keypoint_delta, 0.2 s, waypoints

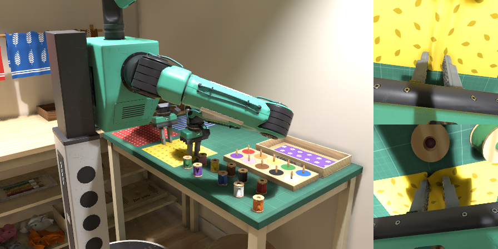R 16 581 1371, -7 99 10, -81 0 -59, 24. L -101 581 1541, 8 99 -13, -81 -1 -58, 24. Base. Camera 1395, -1 31 95, 100 2 0

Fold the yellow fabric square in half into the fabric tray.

R500503500498499498505499504 L500504500501499501494499496 B500500500
